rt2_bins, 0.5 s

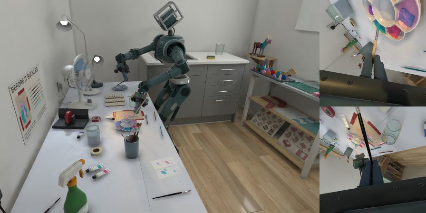R 449 275 205, -14 76 -63, -63 -56 -53, 3. L 421 658 110, 35 81 -47, -81 2 -58, 7. Base. Camera 572 1831 685, -23 -88 -42, -97 23 3

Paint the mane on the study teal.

0 128 128 128 128 128 128 255 99 40 124 129 130 127 255 128 128 128
